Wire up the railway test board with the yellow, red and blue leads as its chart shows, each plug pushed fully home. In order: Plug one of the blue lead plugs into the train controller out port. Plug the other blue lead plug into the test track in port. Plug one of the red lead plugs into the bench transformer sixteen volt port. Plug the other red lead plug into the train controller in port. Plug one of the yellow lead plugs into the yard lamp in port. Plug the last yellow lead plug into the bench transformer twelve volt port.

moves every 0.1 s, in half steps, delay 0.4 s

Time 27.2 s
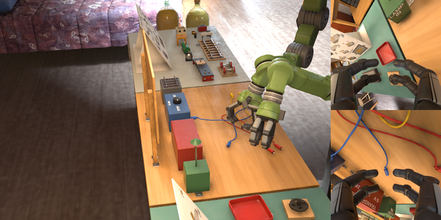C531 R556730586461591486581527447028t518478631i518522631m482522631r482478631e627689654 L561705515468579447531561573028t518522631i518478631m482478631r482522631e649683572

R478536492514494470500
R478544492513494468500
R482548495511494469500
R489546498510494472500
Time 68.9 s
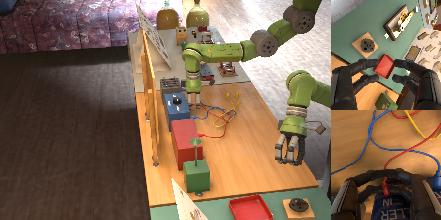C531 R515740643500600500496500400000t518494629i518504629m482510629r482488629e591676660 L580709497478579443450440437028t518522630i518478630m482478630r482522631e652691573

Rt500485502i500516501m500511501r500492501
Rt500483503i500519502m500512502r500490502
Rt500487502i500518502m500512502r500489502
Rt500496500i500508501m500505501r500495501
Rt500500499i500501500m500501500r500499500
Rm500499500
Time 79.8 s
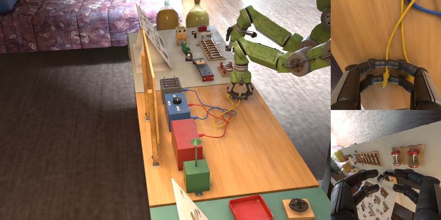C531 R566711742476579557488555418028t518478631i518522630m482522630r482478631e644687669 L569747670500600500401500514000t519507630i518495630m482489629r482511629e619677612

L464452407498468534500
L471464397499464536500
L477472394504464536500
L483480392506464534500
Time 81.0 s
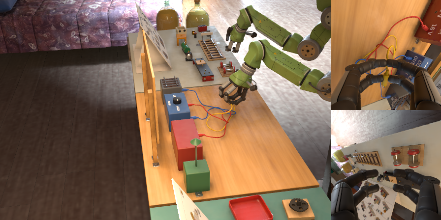C531 R566711742476579556488555418028t518478631i518522630m482522630r482478631e644687670 L549725622449585492426451454000t519507630i518495630m482489629r482511629e642689582

L497506392528460499500
L497506392528460492500
L497508392526460485500t500483487
L497510392526462481500
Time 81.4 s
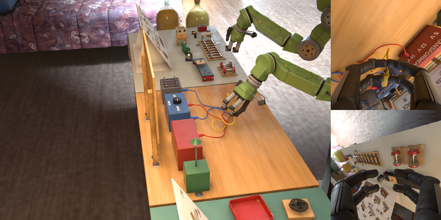C531 R566711742475579557488555418028t518478631i518522630m482522630r482478631e644687670 L548725598441580490449453428000t519507630i518495630m482489629r482511629e653691573

L497510392524462478500
L497510392520464473500
L494512392519464471500
L491514394515464469500
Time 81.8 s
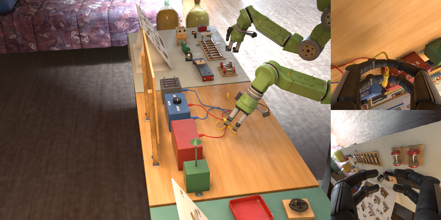C531 R566711742475579557488555418028t518478631i518522630m482522630r482478631e644687670 L547727576448585491471472409000t519507630i518495630m482489629r482511629e654690573

L489518395514466467500i500525480
L485522400512466466500
L481528408508468468500
L472528427505474475500
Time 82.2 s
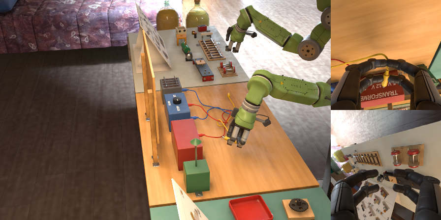C531 R566711742475579557488555418028t518478631i518522630m482522630r482478631e644687670 L546730554467594495493492401000t519506630i518495630m482489629r482511629e641687571

L469526449504480481500
L474518474500488488500
L483510492
L493506500497498499500
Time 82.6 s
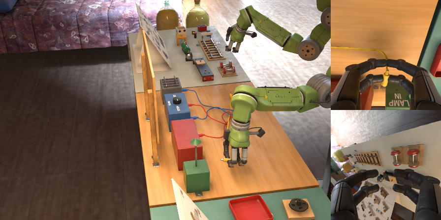C531 R566711742475579557488555418028t518478631i518522630m482522630r482478631e644687670 L544736533491600499516500401000t519506630i518495630m482489629r482511629e621681561

L496502500
hold
hold
hold
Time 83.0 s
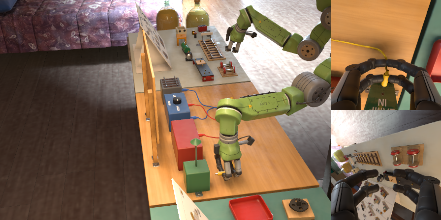C531 R566711742476579557488556418028t518478631i518522630m482522630r482478631e644687669 L539740526501600500526500403000t519506630i518495630m482489629r482511629e610675555

hold
hold
L501498502
hold
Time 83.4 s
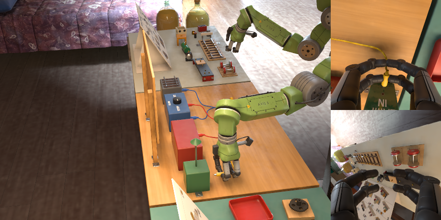C531 R566711742476579557488555418028t518478631i518522630m482522630r482478631e644687669 L538741526501600500526499404000t519506630i518495630m482489629r482511629e609675555

L501498502
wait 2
L494498499501500502500
L486498497502498503500i500526479
L481496496
L483498496r500475484
L484498498
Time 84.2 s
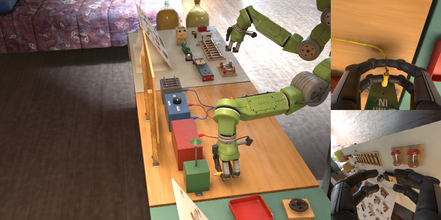C531 R566711742476579557488555418028t518478631i518522630m482522630r482478631e644687669 L538741526501600500526499403000t519506630i518495631m482489629r482511629e609675555

L487498499
L490498499
L488494500r500475483
L487494499
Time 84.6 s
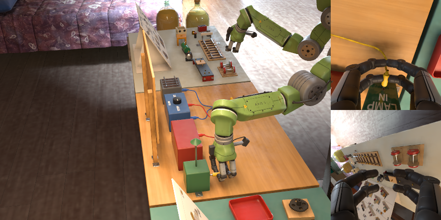C531 R566711742476579557488555418028t518478631i518522630m482522630r482478631e644687669 L534740525500600501527501404000t519506631i518495631m482489629r482511629e606673554

L484492498
L483492499
L480492499
L477492498
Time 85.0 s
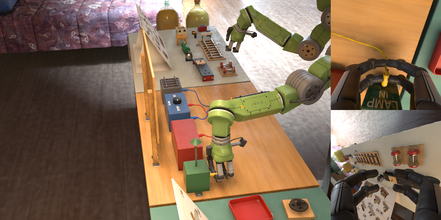C531 R566711742475579557488555418028t518478631i518522630m482522630r482478631e644687669 L532740525500600501527501404000t519506631i518495631m482489629r482511629e603672553

L483494499
L488494500
L493496500m500524483
hold
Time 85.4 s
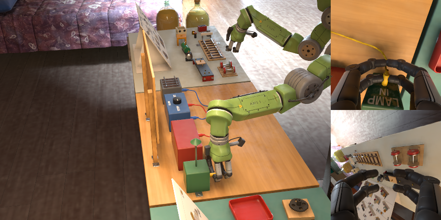C531 R566710742475579557488555418028t518478631i518522630m482522630r482478631e644687670 L530740525500600501527501404000t519506631i518495631m482489629r482511629e601670553

L493496500
hold
hold
L497498499
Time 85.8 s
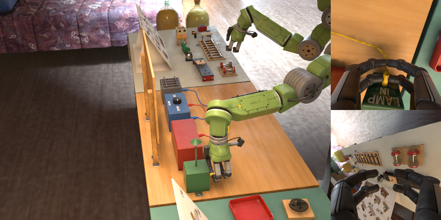C531 R566710742475579557488555418028t518478631i518522630m482522630r482478631e644687670 L530740525500600500527501404000t519506631i518495631m482489629r482511629e601670553

L503498501
L504500502
L506500501
L506500501
hold
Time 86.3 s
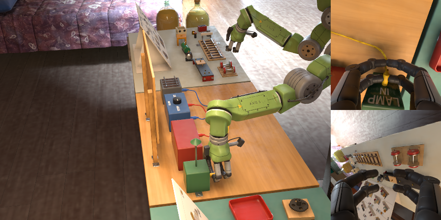C531 R566711742475579557488555418028t518478631i518522630m482522630r482478631e644687670 L530740525499600500527501404000t519506631i518495631m482489629r482511629e602671553

hold
Lt500486488i500523481m500522485r500478485
Lt500497495i500508492m500510494r500490494
Lt500510499i500490498m500495500r500505500
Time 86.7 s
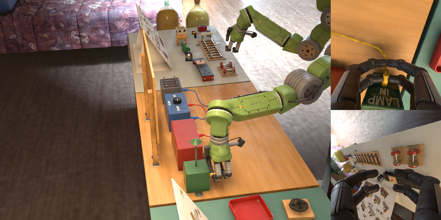C531 R566711742476579557488556418028t518478631i518522630m482522630r482478631e644687669 L530740525499600501527501404000t519506631i518495631m482489629r482511629e603671553

Lt500515501i500483500m500489501r500511501
Lt500515502i500482501m500488501r500512501
Lt500507501i500489501
Li500497501m500497501r500503501
Lr500499500
Li500501500m500501500
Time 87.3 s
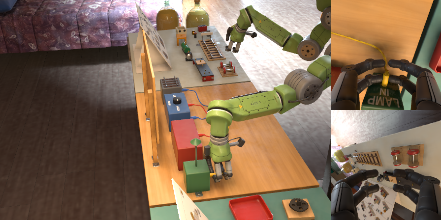C531 R566711742476579557488555418028t518478631i518522630m482522630r482478631e644687669 L531740525499600501527501404012t519515630i518488629m482485629r482515629e603671553

Lr500499500
hold
hold
L506490506
L508480512
